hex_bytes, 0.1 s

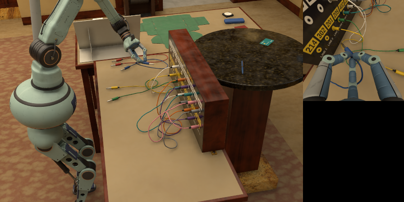R -92 950 1698, 50 59 -63, -82 55 -13, 6, tips 0 -17 148, 8 1 145, -8 1 145. Base. Camera 1085, -2 58 81, 100 4 0

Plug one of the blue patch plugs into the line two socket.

8267B98B991C7756AFFB7800800800800800800800800800800800800
